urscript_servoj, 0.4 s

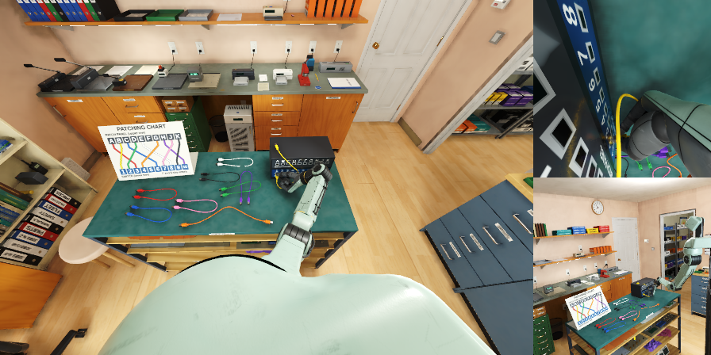R joints 58 32 60 46 -93 110, 581 -411 914, 92 37 -14, -22 17 -96, 0, tips 12 48 147, 21 70 152, 9 54 76, -13 52 68. Torso joints 703. Base. Head -31 52. Camera 91 -39 1677, 53 -32 -79, -51 -86 0
servoj([1.0116, 0.5597, 1.0492, 0.8059, -1.6200, 1.9197])
rq_move(255)
set_thumb([0.012, 0.048, 0.147])
set_index([0.021, 0.070, 0.152])
set_middle([0.009, 0.054, 0.076])
set_ring([-0.013, 0.052, 0.068])
set_torso([0.703])
set_base([0.000, 0.000, 0.0000])
set_head([-0.5387, 0.9071])

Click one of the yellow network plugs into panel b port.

servoj([1.0084, 0.6209, 0.9351, 0.8159, -1.6192, 1.8412])
set_thumb([0.024, 0.080, 0.133])
set_index([0.029, 0.031, 0.133])
